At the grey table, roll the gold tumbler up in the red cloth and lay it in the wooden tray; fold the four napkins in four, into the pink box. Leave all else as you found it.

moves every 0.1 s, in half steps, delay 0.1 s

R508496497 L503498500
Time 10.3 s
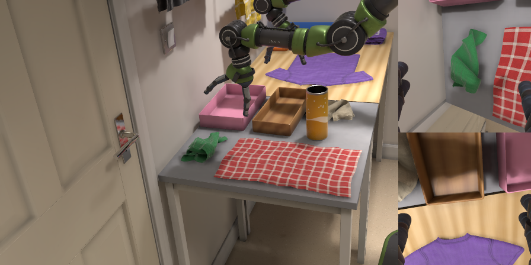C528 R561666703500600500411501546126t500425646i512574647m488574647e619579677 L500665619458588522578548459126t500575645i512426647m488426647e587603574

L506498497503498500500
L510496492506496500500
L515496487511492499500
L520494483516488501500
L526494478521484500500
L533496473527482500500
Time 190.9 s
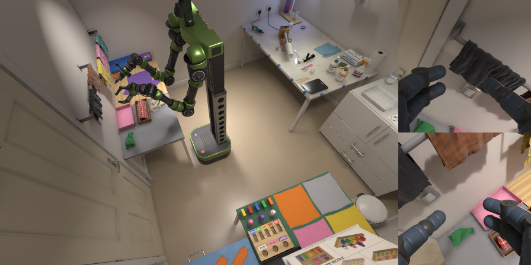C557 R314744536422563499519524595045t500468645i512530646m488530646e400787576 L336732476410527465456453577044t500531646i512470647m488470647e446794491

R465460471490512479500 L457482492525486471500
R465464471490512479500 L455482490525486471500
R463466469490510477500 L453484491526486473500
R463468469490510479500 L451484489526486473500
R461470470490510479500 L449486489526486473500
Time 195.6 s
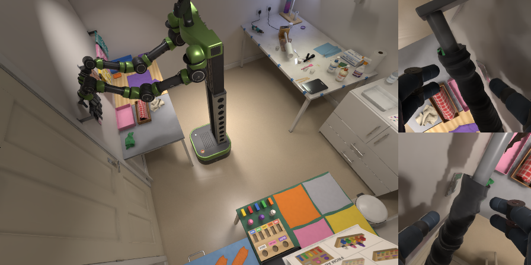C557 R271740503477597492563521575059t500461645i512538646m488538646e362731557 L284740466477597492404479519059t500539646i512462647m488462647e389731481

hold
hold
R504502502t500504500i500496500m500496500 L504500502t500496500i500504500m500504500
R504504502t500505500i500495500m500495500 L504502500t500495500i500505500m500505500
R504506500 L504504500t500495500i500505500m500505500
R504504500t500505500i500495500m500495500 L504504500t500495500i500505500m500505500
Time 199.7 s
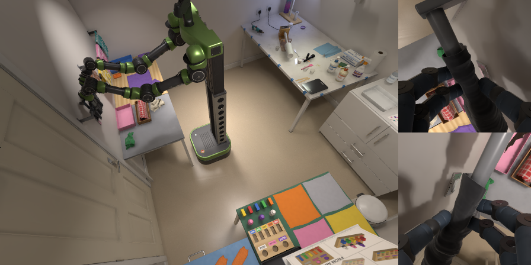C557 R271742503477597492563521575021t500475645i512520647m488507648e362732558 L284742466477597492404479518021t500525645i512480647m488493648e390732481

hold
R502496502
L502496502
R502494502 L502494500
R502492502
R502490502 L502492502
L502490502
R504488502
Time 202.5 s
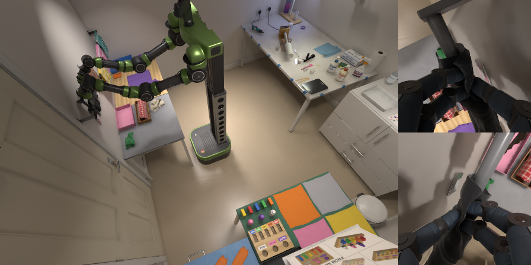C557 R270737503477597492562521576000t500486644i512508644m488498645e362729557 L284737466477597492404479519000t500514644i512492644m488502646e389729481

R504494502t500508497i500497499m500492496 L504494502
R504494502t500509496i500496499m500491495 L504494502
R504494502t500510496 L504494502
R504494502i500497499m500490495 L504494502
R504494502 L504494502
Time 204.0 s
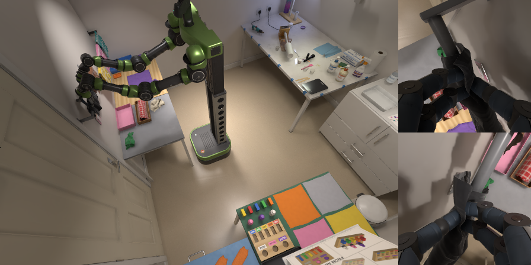C557 R271735503477597492562521576000t500488643i512503643m488499646e361727557 L284735466477597492404479519001t500515644i512492645m488502646e388727481

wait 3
R504492502t500512495i500497499m500488494 L504492502t500495499i500501500m500504498
R504484502t500519490i500492496m500483490 L504484502t500492497i500504499m500507496
R506474501t500519490i500491496m500482490 L504474502t500491497
R506468503t500519490m500481489 L506468501i500504499m500508496
R510460503i500492496 L510458503
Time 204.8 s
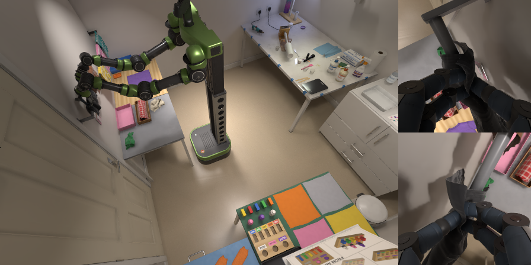C557 R271732503477597492562521576000t500489643i512502642m488499646e361726557 L284732466477597492404479519000t500513644i512495644m488501646e388725481

R515452505 L515450505i500502499
R523446508500502500500i500492496 L525446508t500491497
R535446513 L535446511
R554452519 L554454517
R571464525 L571466523i500501500
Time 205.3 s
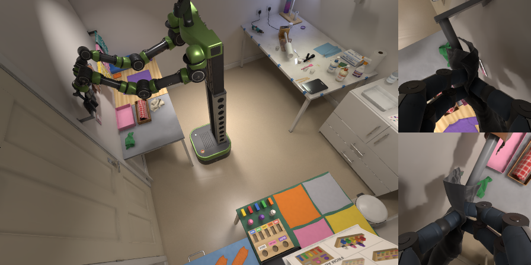C557 R275721505477597492563521575000t500489643i512502642m488499646e361722556 L288721468477597492404479519000t500513644i512497643m488501646e387722481

R581484528 L581486528t500491496
R583502530500498500500 L585502528498502498500t500489495i500503499m500511494
R579522530502496500500 L583522526498504498500t500486493i500505498m500513493
R575536531502494498500 L579536524498506498500t500484492i500506497m500515492
R569548527502494498500 L570550521t500482491i500507497m500516491
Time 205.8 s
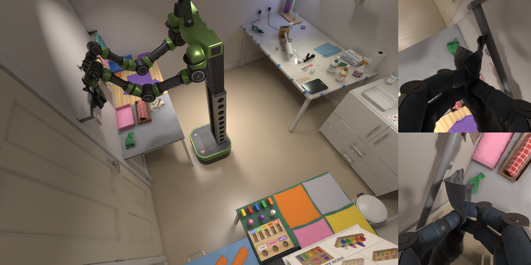C557 R291720511476597492561522576000t500489643i512502642m488499646e364735556 L305720473477597491404479521000t500512644i512498643m488501646e390734483

R565556526502494498500 L566558520500504498500t500480489i500509495m500518489
R558566522 L560566518500504496500t500479488m500519488
R552572521504496498500 L554570515500504496500m500519489
R546576518504496496500 L548574513500504496500t500479489
R542578516 L543578512502504496500
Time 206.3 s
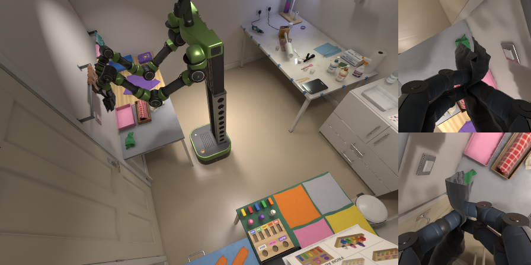C557 R304734516477597492559520578000t500489643i512502642m488499646e371752559 L318734478477597492405480524000t500512643i512500642m488500646e397751485

R540580516502498496500 L541580512501502494500
R540580516502498496500 L539580510501502494500
R540580516504498496500 L541580512
R542578516 L541580512500502496500
R542578518504500496500 L543578512500502496500
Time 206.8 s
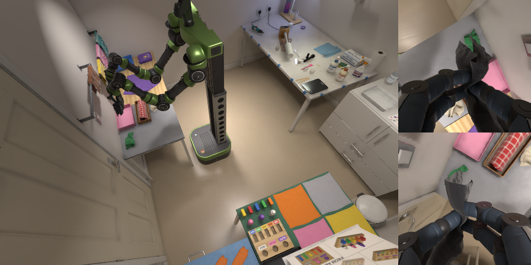C557 R313751519480598493558517580000t500489643i512502642m488499646e379766564 L326751481480598493405483526000t500512643i512500642m488500646e407766487

R542578518502500496500 L543578512501500494500
R542578518501500494500 L545578512501500494500
R542578518501498494500 L543578512501500494500
R542578518503498494500 L543578512501500494500
R540578518503500494500 L543578512501500494500
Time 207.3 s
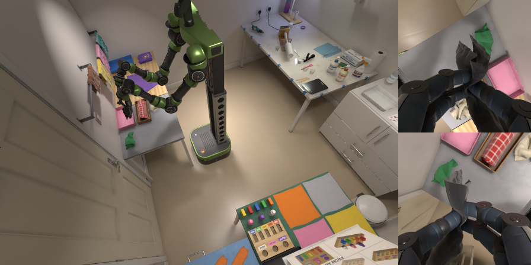C557 R322768522484598494558514580000t500489643i512502642m488498646e390778569 L336768484484599494405486526000t500512643i512500642m488500646e418778489

R542578516503500494500 L543578512501500494500
R542578516503500494500 L543578512501500494500
R542580516503500494500 L543578510501500494500
R540580518503500494500 L543580510501500492500
R540580518501500494500 L541580512501500492500
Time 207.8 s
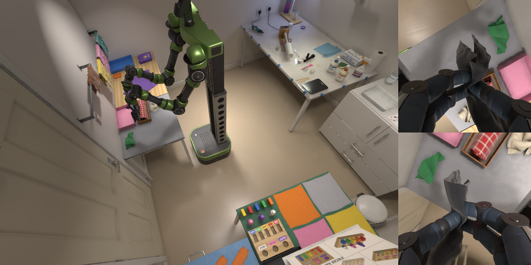C557 R331785525489599496558510581000t500489643i512502642m488498646e402788576 L345785487488599496404490526000t500512643i512500642m488500646e432788492

R540580518501500494500 L541580512503500492500
R540580516503500492500 L541580512503500492500
R540578516503500492500 L543578510503500492500
R538574514503500492500 L539574510501500494500
R534568515503500494500 L537570508501500494500
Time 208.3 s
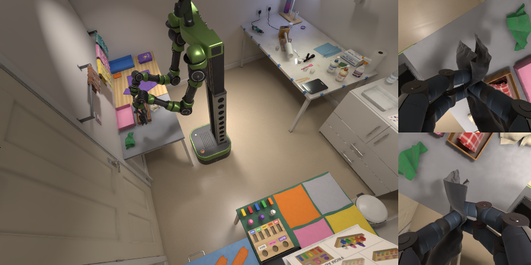C557 R340802528494600498558505581000t500489643i512502642m488498646e413794582 L354802490494600498404495526000t500512643i512500642m488501646e445794493

R529560513503500494500 L531562509501500494500
R525554514 L529554507501500494500
R521546512502500496500 L523544506501500494500
R519540510502500496500 L520538504
R513528507 L514528503
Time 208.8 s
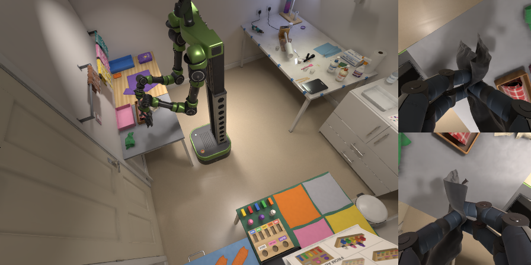C557 R346814531498600499558502581000t500489643i512502642m488498646e422797587 L360814492499600499404499526000t500512643i512500642m488501646e454797494

R511522507502500498500 L512522501500500498500
R507512505 L508512499
hold
hold
L502502498500500500500
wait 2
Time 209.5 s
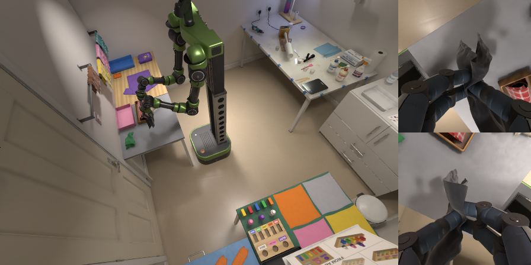C557 R348818531500600500558500581000t500489643i512502642m488498646e424798589 L361818493500600500404500527000t500512643i512500642m488501646e457798495

R500502502
R500508502e498506498 L502508498e498506498
R500520504e498518498 L502520498e498518498
R500534504e498534498 L502534498e498534498
R500548504e498546500 L502548498e498546498
R500560502e500552500 L502560498e502552500
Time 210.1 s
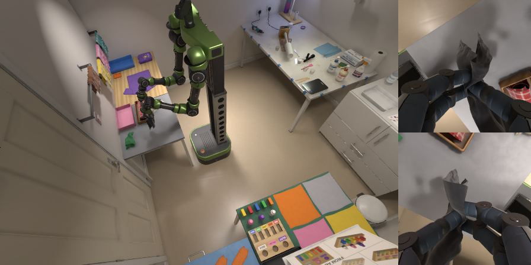C557 R348822531500600500558500581000t500489643i512502642m488498646e424801589 L361822493500600500404500527000t500512643i512500642m488501646e457800495

R500562502e500552502 L502564498e502552500
R500558504e500550500 L504558498e500550500
R500554504e498550500 L504552498e498550498
R500552504e498550500 L504550498e498550498
R500552504e498550498 L502552498e498550498
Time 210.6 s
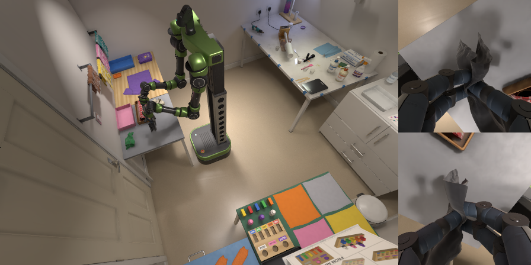C557 R347834531500600500558500581000t500489643i512502642m488498646e424812589 L361834493500600500404500527000t500512643i512500642m488501646e457812495

R500550504e498550498 L502552498e498550498
R500552504e498550500 L502554498e498550498
R500550502e498550498 L502550498e498550498
R500550502e498550498 L502550498e496550498
R500550504e498550498 L502550498e498550498
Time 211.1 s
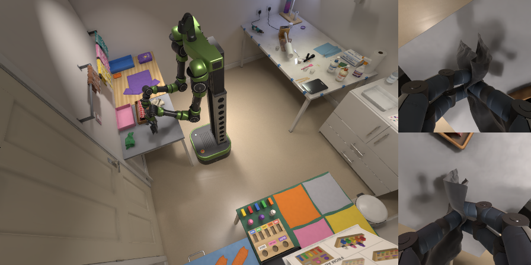C557 R347846531500600500558500581000t500489643i512502642m488498646e424823589 L361846493500600500404500527000t500512643i512500642m488501646e457823495

R500550504e498550500 L504550498e498550498
R500544504e496550498 L504544498e496550498
R500532504e494542497 L504532498e492542499
hold
hold
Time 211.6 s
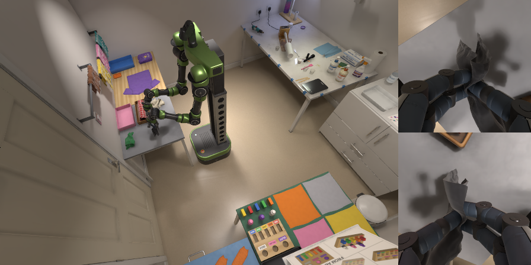C557 R348855531500600500558500581000t500489643i512502642m488498646e424834589 L361855493500600500404500527000t500512643i512500642m488501646e457834495

R500500502
hold
hold
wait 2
R496502502 L496502496
R490502499 L491500495
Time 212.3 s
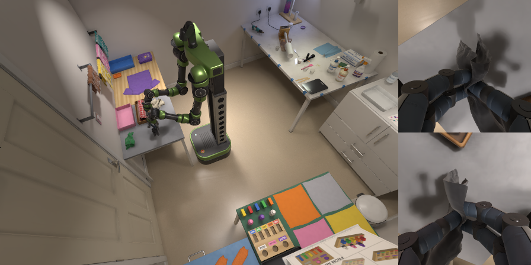C557 R348855531500600500558500581000t500489643i512502642m488498646e424835589 L361855493500600500404500527000t500512643i512500642m488501646e457835495

R484502498500502502500 L485500491498500502500
R477502494498502504500 L479502490498498504500
R471502491499502506500 L471502489499498506500
R467502489499502506500 L467502487499498506500
R459502488499504508500 L460504486497498508500
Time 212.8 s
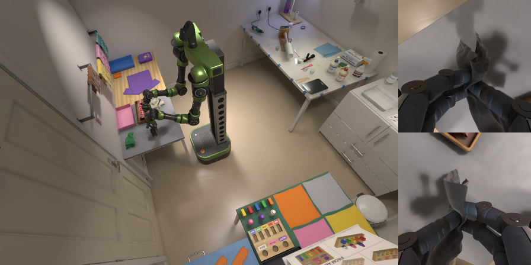C557 R343855529498600499559502581000t500489643i512502642m488498646e422835588 L357855491498600499403498526000t500512643i512500642m488500646e454835494

R454504484497504510500 L454504484497496508500
R450506483497504510500 L450506485497494510500
R450508483495504511500 L450506483497494510500
R450508485495506513500 L450506483495494513500
R452508485495506513500 L450508483495496513500
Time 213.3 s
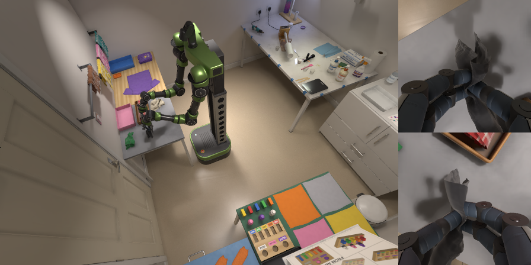C557 R333856525491600497561508579000t500489643i512502642m488498646e417833585 L346856488491600497403492523000t500512643i512500642m488500646e449833494

R452508485495506513500 L452510485495494513500
R452510485495506513500 L452510485497494512500
R452514485495508513500 L454514484497494512500
R456518484495508513500 L456518482497494514500
R460524486493506515500 L460524484496492517500
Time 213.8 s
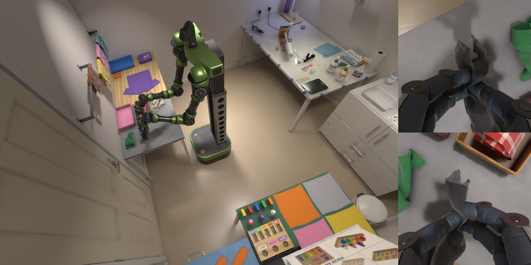C557 R322859522482598494564516575000t500489643i512502642m488498646e414832583 L335859484483598494403484519000t500512643i512500642m488500646e445831493

R469530489492506517500 L469530487496492518500
R483540496492504519500 L483540494494496519500
R498548502494502519500 L498548498494498519500
R509552505494500519500 L510552503494500519500
R515554507494500517500 L517554504494500517500
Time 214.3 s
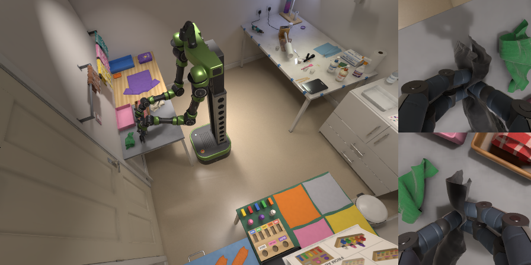C557 R316867520470595490563528572000t500490643i512502642m488498646e415832584 L329867482470595489405472516000t500512643i512500642m488500646e447832493

R523550508495500515500 L523550508495500515500
R529546511495500513500 L529548509495500513500
R536542515497500508500 L537542512497500510500
R542538516497500508500 L541538512497500508500
R544534516 L544534514499500506500
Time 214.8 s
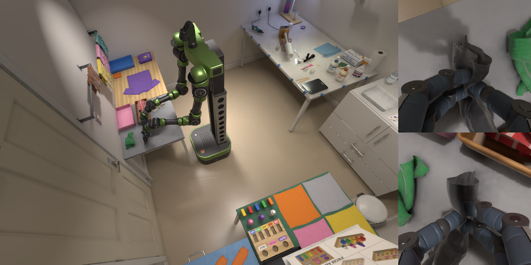C557 R321878521461591486560536571000t500490642i512502642m488498646e425836589 L334878484461591486409464518000t500511643i512500642m488500646e457835495

R544534516499500506500 L544534514499500506500
R544532516498500504500 L544532516
R544532516498500504500 L546532516498500504500
R546528516498500504500 L546528516498500504500
R548526515 L548528515498500504500
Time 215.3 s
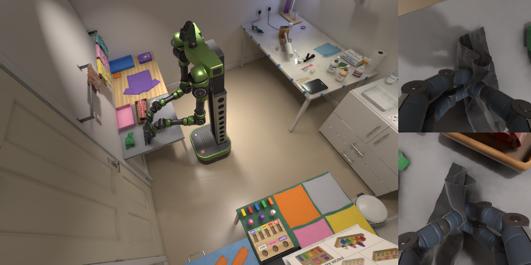C557 R330885525457589485559540571000t500490642i512502642m488499646e434837595 L343885487458589485410460518000t500511643i512500642m488500646e468837496

R548524517 L548524515
R548522517500500502500 L550522515
R548520517 L550520515
R550518517500498502500 L550520517498502500500
R548516517 L548516515
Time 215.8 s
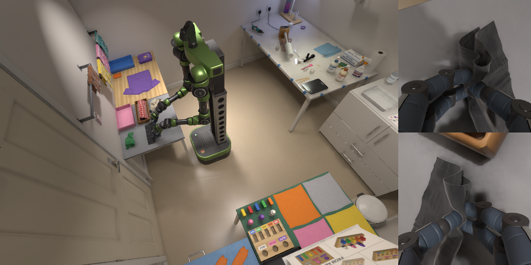C557 R340890528456588485558541571000t500490642i512502642m488499646e442838601 L354890490456589484411459518000t500511643i512500642m488500646e479838497

R542514516 L542512514498504500500
R535508513502498500500 L535508511
R529506511502496500500 L531506509
R523504508 L523504508498502500500
R517504506 L519504506
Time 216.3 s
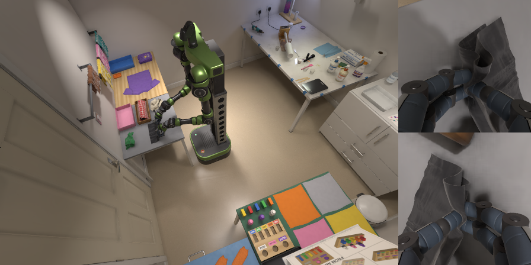C557 R349893531456588485556541572000t500490642i512502642m488499646e449838606 L362893493456588484411459521000t500511643i512500642m488500646e487838496

hold
hold
R502498502
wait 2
R504498502t500515492i500495497m500487491 L504496502t500483491i500504497m500515491
R506496503t500498499i500511502m500507499 L508496501t500500499i500488503m500494499
R508496503t500478503i500529504m500525501 L510496503t500520502i500474505m500473501
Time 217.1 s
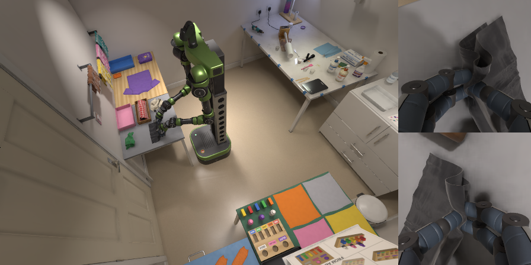C557 R350893532456589484556540572000t500490642i512502642m488499646e450837607 L363893494456588484411459521000t500511643i512499642m488500646e489837496

R510496503t500471503i500529504m500538501 L510496503t500528503i500469505m500467501
R510496503t500473503i500528503m500535501 L510496503t500527502i500472502m500470501
R510496503t500486501i500516501m500521500 L508496503t500514500i500482500m500480499
R508496503 L508496503
R508496503t500499500 L508494503t500501500i500496500m500495500
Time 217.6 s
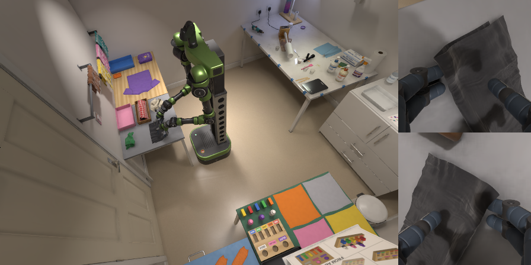C557 R352893532456589484556540573056t500462645i512535647m488536647e452837609 L365893494456588484411459522054t500538645i512466647m488467647e491837496

R510494503m500502500 L510494503
R510494503m500501500 L510494503
R510496503 L511496505
R510496503 L510494503500500498500
R508488503502498500500 L508488503500502496500
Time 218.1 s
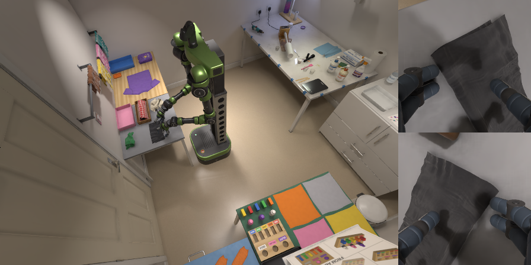C557 R354892533456588484556540572060t500461645i512538647m488538647e453837610 L367892495456588484411459521060t500539645i512462647m488462647e493837496

R508478503504496498500 L508480501501502494500
R509466505505494493500 L508466501501504492500
R509456505507494491500 L510456501501506490500
R507442507509490487500 L510442499501510486500
R503434508511488485500 L508434495502514482500
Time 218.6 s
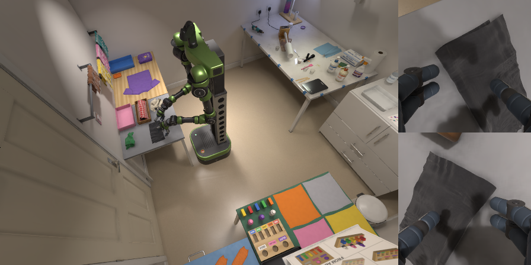C557 R355887534459590486555536575060t500461645i512538647m488538647e454837610 L369887495460590485410464523060t500539645i512462647m488462647e493837496

R497432508512484483500 L503432494502516478500
R495436507512482483500 L499436490502518478500
R488440505512480483500 L495440488502520478500
R486444505513480485500 L491446487502520480500
R482450504511480485500 L488450485500520482500
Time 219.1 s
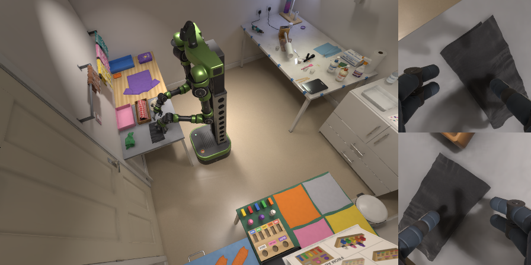C557 R355873535472595490549523584060t500461645i512538647m488538647e448838605 L369873494473596491409477534060t500539645i512462647m488462647e486838497

R480456504511480485500 L487456485500520482500
R478464502509482487500 L485464485500520484500
R478472502509484489500 L485474487501518486500
R482482500505488491500 L487482489501512490500
R488488499503490494500 L491488491501508494500
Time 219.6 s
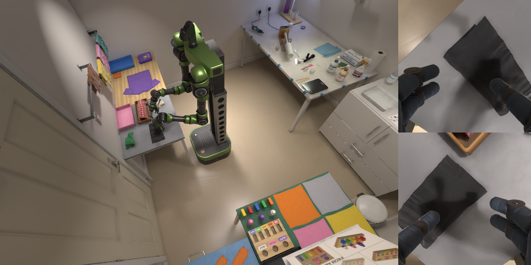C557 R350864536483598494538512592060t500461645i512538647m488538647e437838598 L366864491484599495413489548060t500539645i512462647m488462647e472838496

R494492501 L495492494500506496500
L500496498
hold
hold
hold
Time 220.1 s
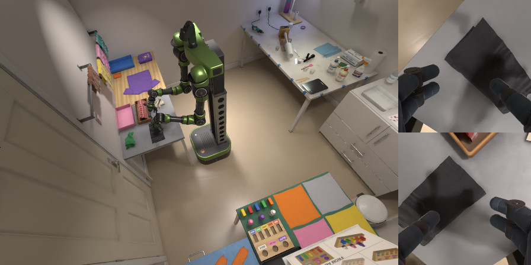C557 R349863536486599495534509594060t500461645i512538647m488538647e433837596 L365863489487599495415492551060t500539645i512462647m488462647e468837495

hold
R502500500
R500500500 L500500500
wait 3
R501500494502496498500t500504500i500496500m500496500 L502496496500498502500t500504500i500496500m500496500
R503500486502490498500i500497500m500497500 L503494490t500510500i500490500m500490500
R502502476504484496500t500513498i500490499m500490499 L504492482500496504500
